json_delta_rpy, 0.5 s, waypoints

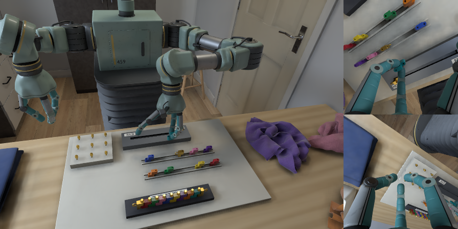R 417 -285 165, 0 0 -100, 1 100 0, 18, tips 0 -17 146, 14 9 146, -14 9 146. L 465 86 72, 23 -2 -97, -3 -100 2, 74, tips 0 111 126, 11 -5 147, -11 -4 147. Base. Camera 987 -84 584, -75 24 -62, 26 96 6

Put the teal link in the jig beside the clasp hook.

{"right": {"position": {"x": 0.2, "y": -0.3, "z": -0.2}, "rotation": {"roll": -0.1, "pitch": 0.0, "yaw": 0.0}, "thumb": {"thumb_x": 0.0, "thumb_y": -0.3, "thumb_z": -0.3}, "index": {"index_x": 0.3, "index_y": 0.3, "index_z": 0.1}, "middle": {"middle_x": -0.3, "middle_y": 0.3, "middle_z": 0.1}}, "left": {"position": {"x": -43.6, "y": 23.6, "z": -12.6}, "rotation": {"roll": 0.0, "pitch": -0.8, "yaw": 0.2}, "grip": 0.42, "thumb": {"thumb_x": 0.0, "thumb_y": 1.3, "thumb_z": -0.7}, "index": {"index_x": -6.8, "index_y": 0.8, "index_z": -2.3}, "middle": {"middle_x": 7.5, "middle_y": 1.3, "middle_z": -3.1}}, "base": {"forward": 0.1, "left": 0.0, "turn_left": 0.0}}
